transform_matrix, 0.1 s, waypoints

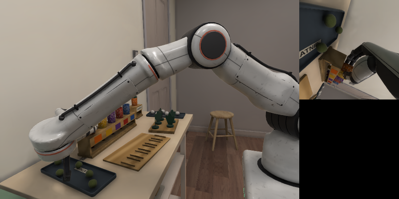R 748 150 871, 7 -97 -22, 100 8 0, 32, tips 21 38 177, 33 91 179, 9 92 178, -15 61 79, -31 59 72. Base. Camera 227 621 1103, 44 -88 -19, -90 -44 -4
matrix: -0.018 0.997 0.073 0.748 0.217 0.075 -0.973 0.150 -0.976 -0.002 -0.217 0.871; gripper: 0.032; thumb: 0.021 0.038 0.177; index: 0.033 0.091 0.179; middle: 0.009 0.092 0.178; ring: -0.015 0.061 0.079; little: -0.031 0.059 0.072
base: 0.000 0.000 0.000

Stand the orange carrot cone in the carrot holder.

matrix: -0.004 0.998 0.068 0.748 0.214 0.067 -0.974 0.150 -0.977 0.011 -0.214 0.871; gripper: 0.035; thumb: 0.021 0.037 0.177; index: 0.033 0.093 0.179; middle: 0.009 0.094 0.178; ring: -0.015 0.062 0.079
